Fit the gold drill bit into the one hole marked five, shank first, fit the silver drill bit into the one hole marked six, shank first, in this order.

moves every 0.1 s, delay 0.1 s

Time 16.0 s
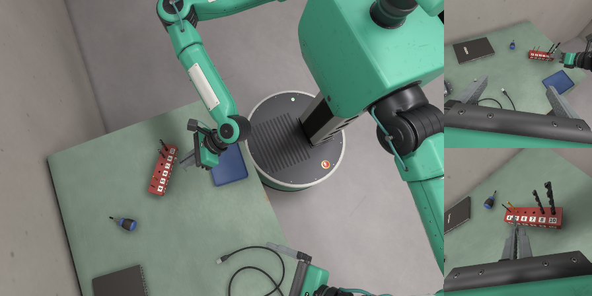C575 R469716292427562471484526595005e469672391 L520668223428563527533498594110e642675209

R472497497513496514500
R471504500507498507500
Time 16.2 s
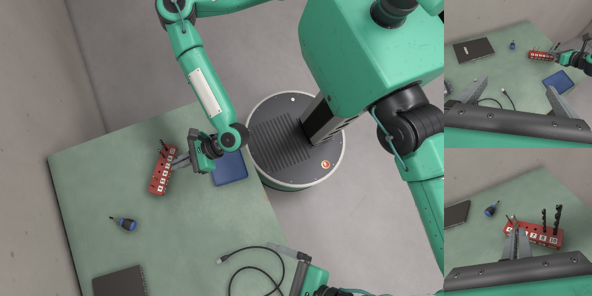C575 R463715290419553475476509597005e470663386 L520668223428563527533498594110e642675209

R473508502502499502500
R480510503
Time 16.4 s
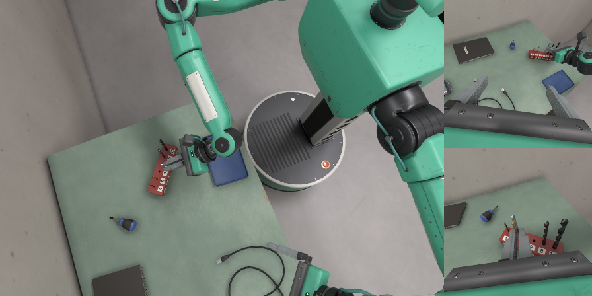C575 R457716289416549477474501596005e470661386 L520668223428563527533498594110e642675209

R488510502
R495508501
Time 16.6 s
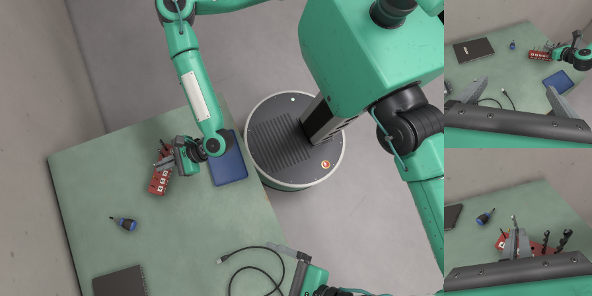C575 R451718290416549476473501596005e469662387 L520668223428563527533498594110e642675209

R499505501
hold
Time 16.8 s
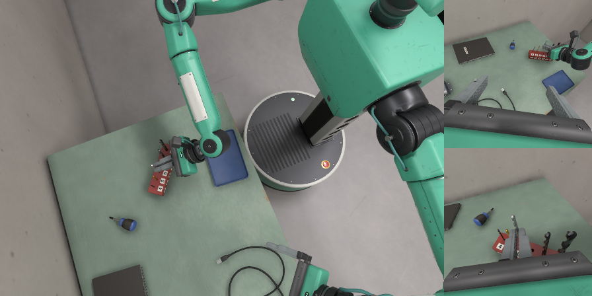C575 R450720289416549476473501596005e469663387 L520668223428563527533498594110e642675209

hold
hold
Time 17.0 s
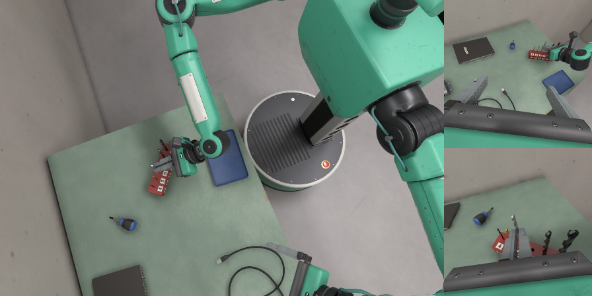C575 R450721289416549476473501596005e469663387 L520668223428563527533498594110e642675209

R502502501
R502505501e502496493
R501505502e502492494
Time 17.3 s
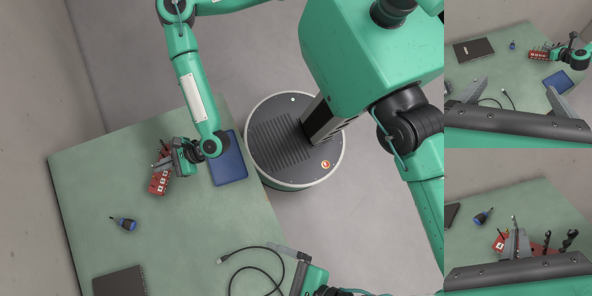C575 R450721289416549476473501596005e470664387 L520668223428563527533498594110e642675209

R501503501e502494494
Re502498495
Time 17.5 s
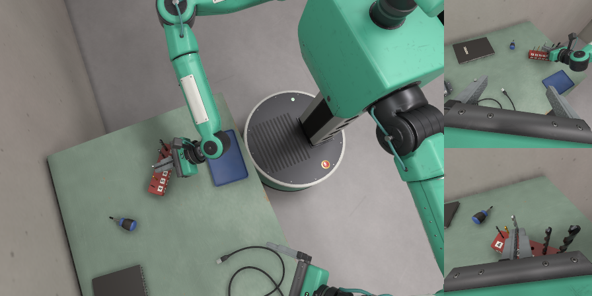C575 R450723290416549476473501596005e470662386 L520668223428563527533498594110e642675209

hold
hold
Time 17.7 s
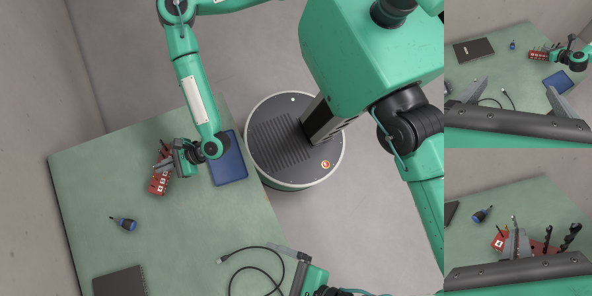C575 R450723289416549476473501596005e470661385 L520668223428563527533498594110e642675209

hold
R501499502
R501500502
R501502502
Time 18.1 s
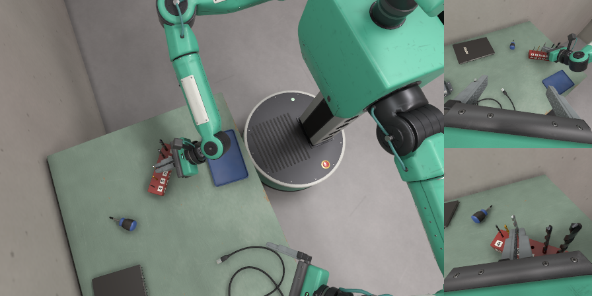C575 R451723290416549476473501596005e470661385 L520668223428563527533498594110e642675209

R500503502
R500504502
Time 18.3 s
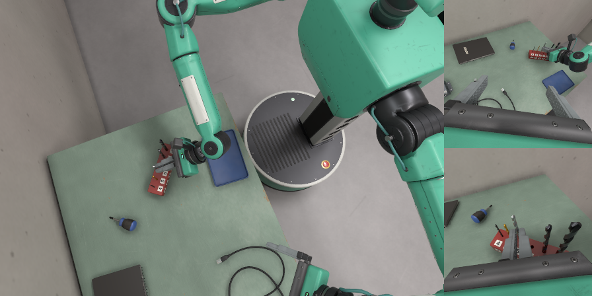C575 R451724290416549476473501596005e470661385 L520668223428563527533498594110e642675209

R500504501500500499500
R500505501
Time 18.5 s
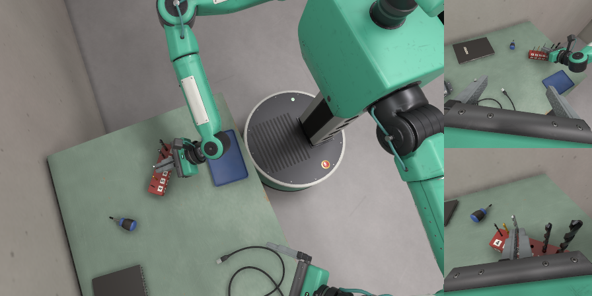C575 R450725290416549476473501596005e470662385 L520668223428563527533498594110e642675209

R501505501500500499500
R501505501
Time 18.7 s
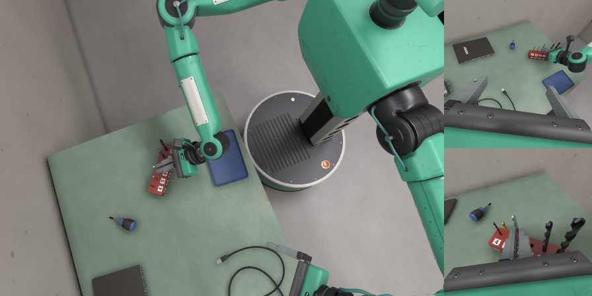C575 R450726290417550476474501596005e470662385 L520668223428563527533498594110e642675209

R500504501
R500505501
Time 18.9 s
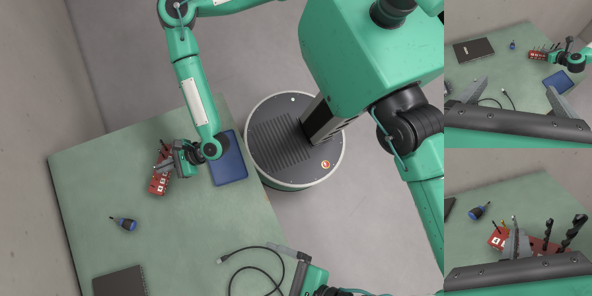C575 R450728290417551477474501596005e470663385 L520668223428563527533498594110e642675209

R501505502
R501505502
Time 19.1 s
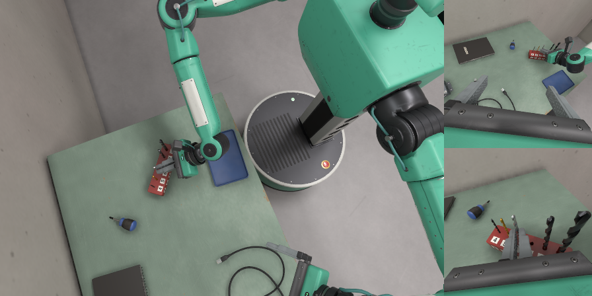C575 R450729290417551477474501596005e470664385 L520668223428563527533498594110e642675209

R500504501
R500503501
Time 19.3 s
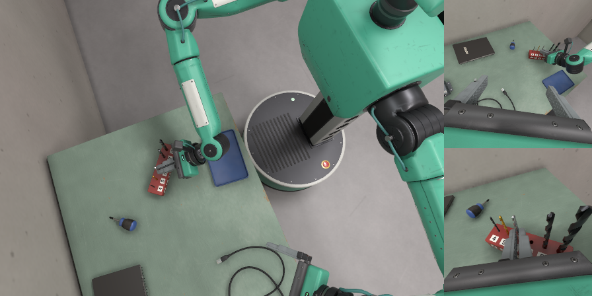C575 R450730290417551477474501596005e470665384 L520668223428563527533498594110e642675209

hold
hold
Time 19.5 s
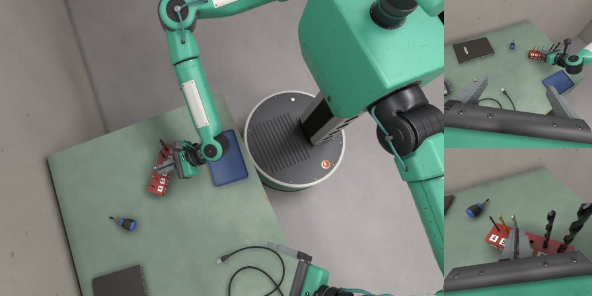C575 R450731290417550476474501596005e470665384 L520668223428563527533498594110e642675209

R500499501500500500500
hold
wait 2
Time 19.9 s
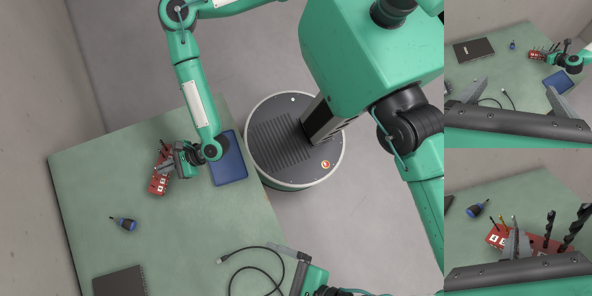C575 R450731290417550476474501596005e471665384 L520668223428563527533498594110e642675209

R500499501500500500510
R500499501500500500509
hold
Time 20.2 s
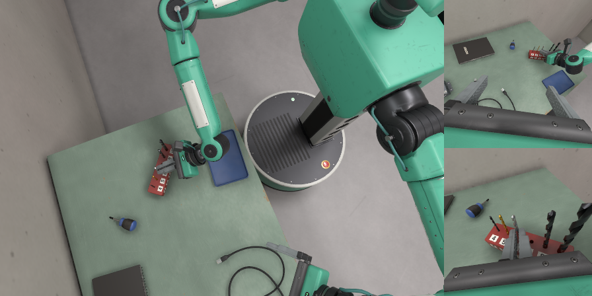C575 R450731290417550477474501596011e471665384 L520668223428563527533498594110e642675209

hold
hold
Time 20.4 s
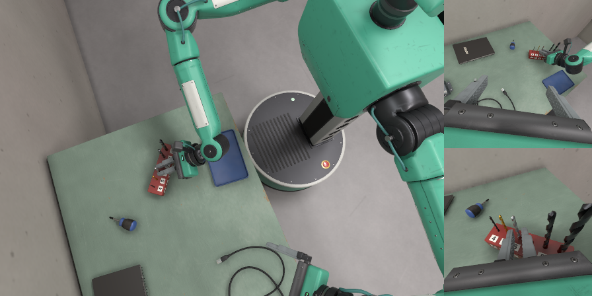C575 R450731290417550477474501596014e471665384 L520668223428563527533498594110e642675209

R504498502
R509496504500500499505
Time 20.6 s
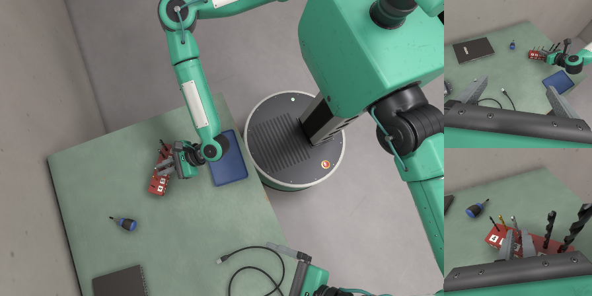C575 R450731290417550477474501596014e471665384 L520668223428563527533498594110e642675209

R516490506
R522483507500500500520
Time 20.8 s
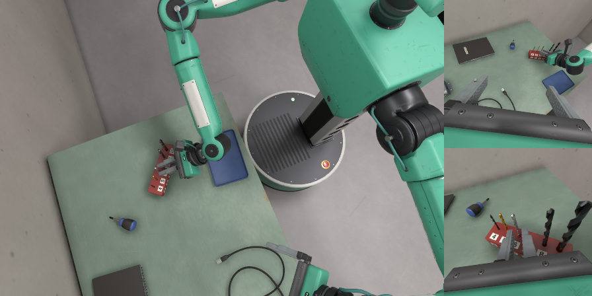C575 R452730290417551477473501596019e470664384 L520668223428563527533498594110e642675209

R526476507
R527470508500500500522
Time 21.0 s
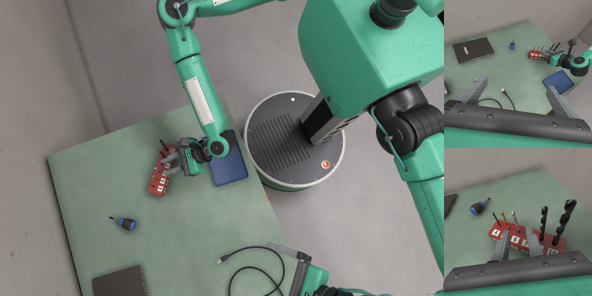C575 R457727292417551476473501596039e470662385 L520668223428563527533498594110e642675209

R527466508
R526466508500501500510
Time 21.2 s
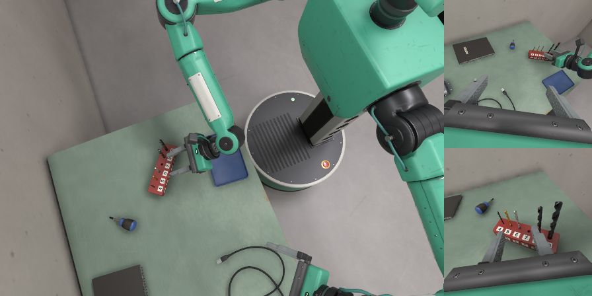C575 R463720293417551476473501596060e470658385 L520668223428563527533497594110e642675209

R521472506e504479494
R514481504
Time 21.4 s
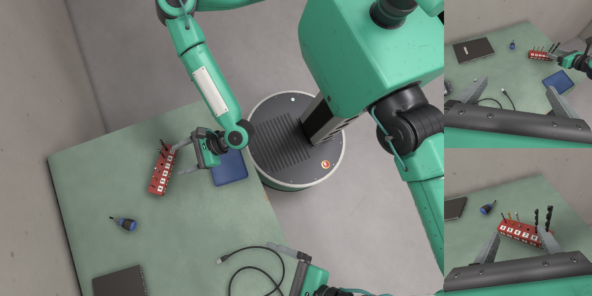C575 R468713295417551476473501596070e471654385 L520668223428563527533498594110e642675209

R507490503
hold
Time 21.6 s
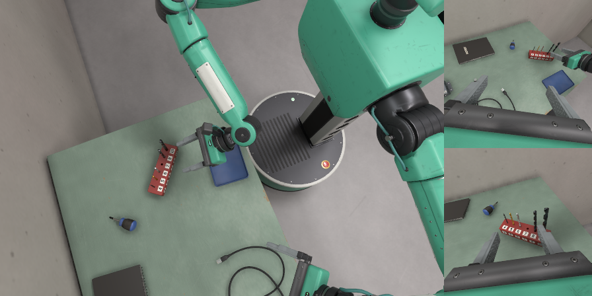C575 R472709296417551477474501596070e471650384 L520668223428563527533498594110e642675209

R501499501
R501499501
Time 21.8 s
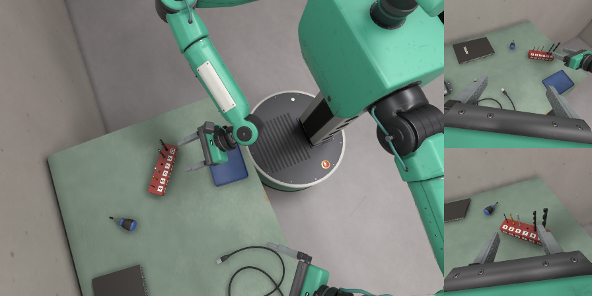C575 R472708296417551477474501596070e471649384 L520668223428563527533498594110e642675209

hold
hold
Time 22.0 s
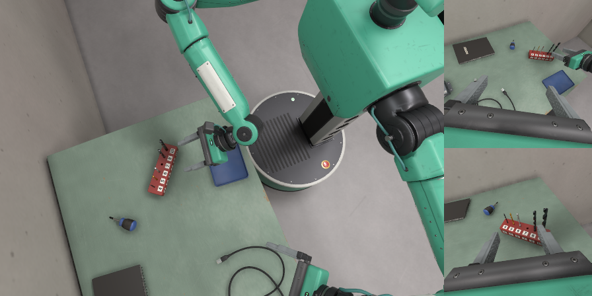C575 R472708296417551477474501597070e471649384 L520668223428563527533498594110e642675209

hold
hold
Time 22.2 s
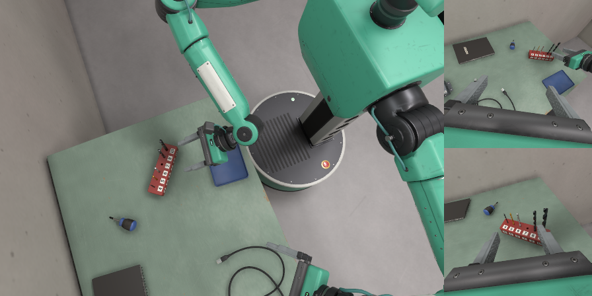C575 R472708296417551477474501597070e471649384 L520668223428563527533498594110e642675209

hold
hold
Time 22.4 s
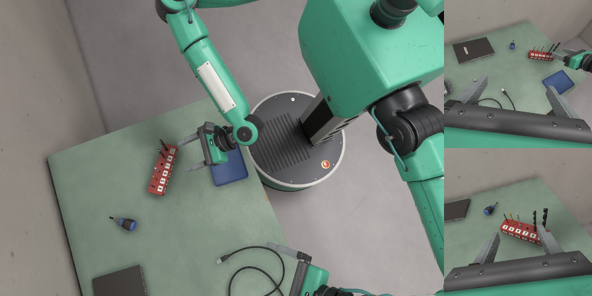C575 R472708296417551477474501597070e471649384 L520668223428563527533498594110e642675209

done
